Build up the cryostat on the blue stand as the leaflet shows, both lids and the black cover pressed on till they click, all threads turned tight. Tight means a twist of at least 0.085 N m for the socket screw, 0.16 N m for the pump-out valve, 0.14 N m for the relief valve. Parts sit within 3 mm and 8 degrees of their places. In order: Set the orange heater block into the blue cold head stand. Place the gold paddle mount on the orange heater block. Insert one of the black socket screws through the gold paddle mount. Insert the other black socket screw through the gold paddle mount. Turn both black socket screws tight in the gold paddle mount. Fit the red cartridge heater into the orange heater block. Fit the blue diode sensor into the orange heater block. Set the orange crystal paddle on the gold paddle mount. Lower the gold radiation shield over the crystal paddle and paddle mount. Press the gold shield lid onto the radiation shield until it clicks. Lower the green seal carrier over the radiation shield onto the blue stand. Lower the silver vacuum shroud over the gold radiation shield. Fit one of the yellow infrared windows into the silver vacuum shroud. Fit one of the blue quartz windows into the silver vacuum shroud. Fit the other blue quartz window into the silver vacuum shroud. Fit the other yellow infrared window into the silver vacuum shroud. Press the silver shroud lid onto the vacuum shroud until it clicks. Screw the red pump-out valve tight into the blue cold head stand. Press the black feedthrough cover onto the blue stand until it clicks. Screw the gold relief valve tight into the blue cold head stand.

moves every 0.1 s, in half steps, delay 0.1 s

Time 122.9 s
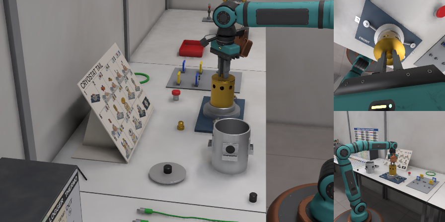C525 R557665669500600501444500583017

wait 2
R503506499
R503512499
R503518499
R503522499
R503526499
R503532499
hold
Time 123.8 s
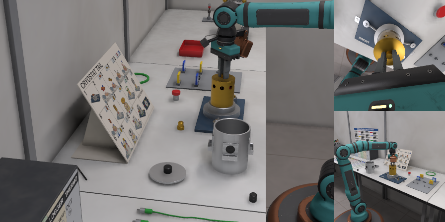C525 R557666669500600501444499583017

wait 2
R503520499
R503512499
R503506499
R503500499500500500511
hold
R503500499
hold
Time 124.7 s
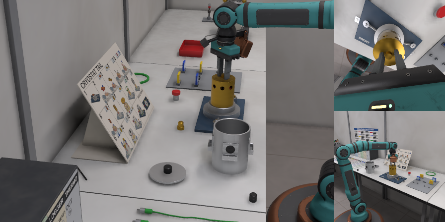C525 R557666669500600501444499583028

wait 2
R503480499
R499460502
R488450514498498503500
R473456530494496506500
R449476555491492510500
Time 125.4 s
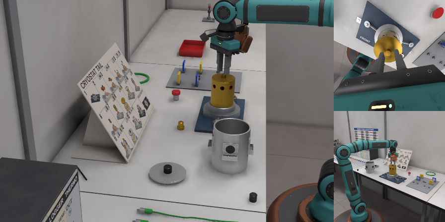C525 R556660670499600500444499583028

R428494577488488514500
R416512592487484515500
R410522600487484515500
R410528600486482515500
R412532602487482516500
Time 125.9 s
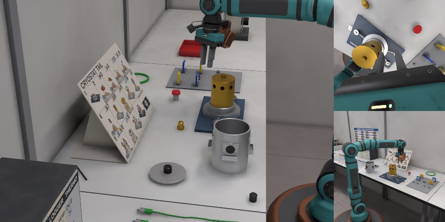C525 R540661687491599490436502577028

R414536600489482517500
R416536602489482515500
R414538601489482514500
R416540600489482514500
R417540599487482515500
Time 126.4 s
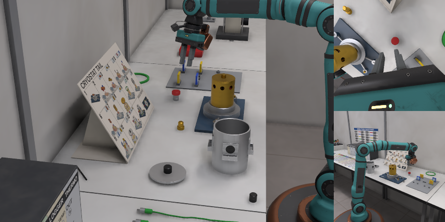C525 R521668709483596479426501567028

R419540598486482515500
R418538598485482513500
R417538599484482512500
R417538599484482512500
R417538600485482513500
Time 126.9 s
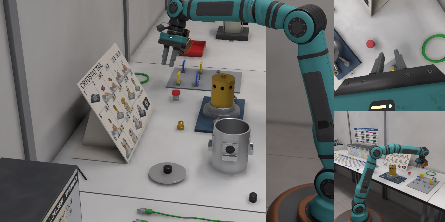C525 R503677730478592466418501557028

R418536600486484512500
R419534596485484510500
R427538585486486508500
R441546570488488507500
R462550543492492506500
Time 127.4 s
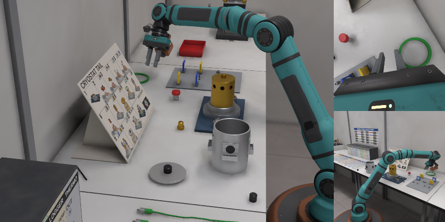C525 R486686751477586454411501546028

R481548521
R496532506
hold
R502502499500500500500
hold
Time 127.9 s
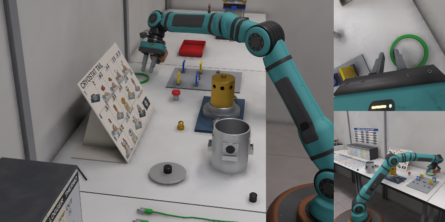C525 R482694755476584451410500544028

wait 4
R504496498
hold
hold
R502508499
R500522500
R500534500
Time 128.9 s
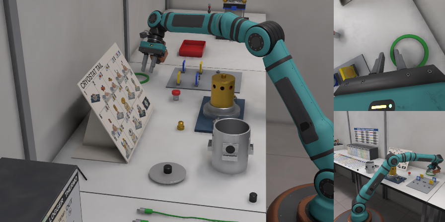C525 R482694755476584451410500544028

R500538500
R502534499
R502530499
R504520498
hold
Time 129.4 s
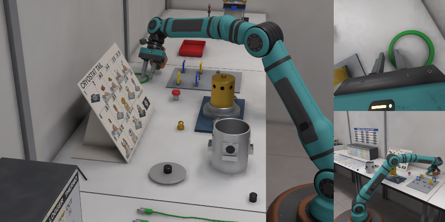C525 R482702755476584451410500544028

R502500499
hold
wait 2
R502496499500500500472
hold
hold
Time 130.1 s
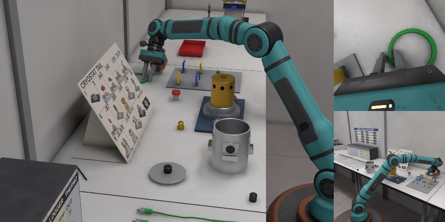C525 R482703755476584451410500544013

hold
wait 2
R505476496
R509456491
R527436469499500503500
R548432448495500504500
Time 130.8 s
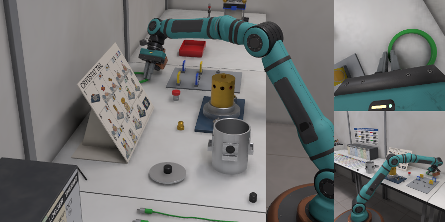C525 R482701755476584451410500544009

R570434424494500505500
R582436413491500504500
R588438406491498504500
R590438407491498504500
R592438406489500505500
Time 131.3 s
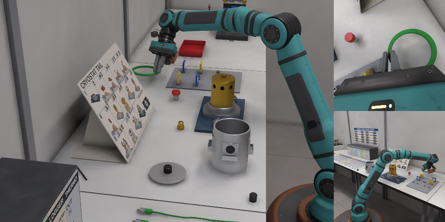C525 R495688740474581447410499544009

R594436408489500505500
R593436408489500505500
R592436411491500504500
R591438409492500506500
R593438408492500506500
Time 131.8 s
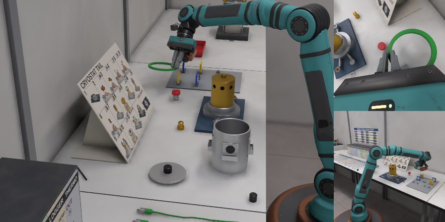C525 R514675721471576441410499544009

R593440408491498504500
R594442407491498504500
R595446407491498504500
R596448404491500504500
R596454404493500503500
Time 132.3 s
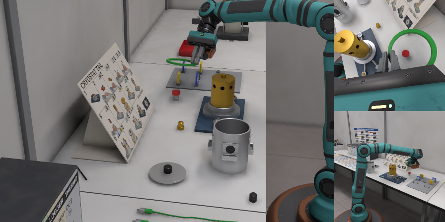C525 R534664702468571437410499544009

R595460403493500504500
R595468400
R596476397495500503500
R595482395
R595488398
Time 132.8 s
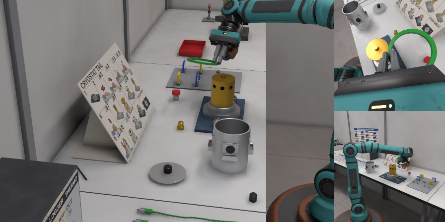C525 R553656681466567434410498544009

R587494405498498501500
R576498420
R549500446
hold
hold
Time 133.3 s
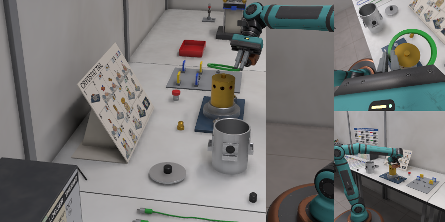C525 R570655663466565433410498544009

hold
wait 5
R503498501
hold
hold
R504516498
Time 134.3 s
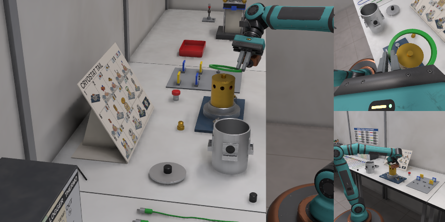C525 R571655662466565432410499544009

R504536498501500502500
R504556498
R502564499
R502568499
R502570499
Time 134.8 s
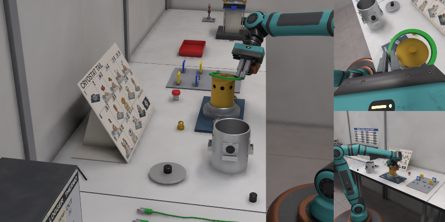C525 R571665662466565432410498544009

R504568500
R504568500
R504564500
R502558499
R500548500
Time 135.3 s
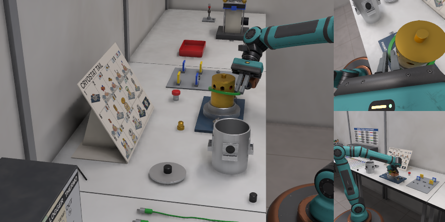C525 R571679662466565432410498544009

R500540500
R500532500
R500526500
R498520501
R500516500
